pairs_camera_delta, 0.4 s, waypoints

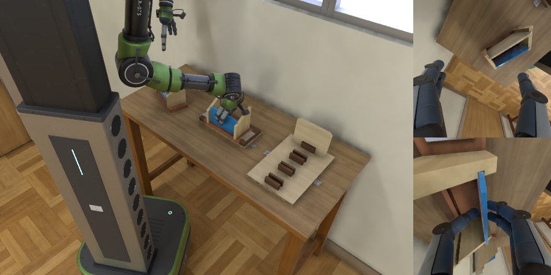R 70 -77 1371, -27 60 75, -66 45 -60, 12, tips 0 -15 145, 12 15 147, -12 14 146. L -171 -440 1504, 1 73 69, -19 68 -71, 126, tips 0 75 145, 12 -74 147, -12 -74 147. Base. Camera 968, -1 -73 -69

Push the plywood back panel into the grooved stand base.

R: position x=-1 y=-9 z=-9 grip=+4 thumb thumb_x=+0 thumb_y=-3 thumb_z=+1 index index_x=+0 index_y=+2 index_z=+0 middle middle_x=+0 middle_y=+2 middle_z=+0 | L: position x=+0 y=+0 z=+0 rotation rx=+0.1 ry=+0.0 rz=+0.0 | base forward=+0 left=+0 turn_left=+0.0
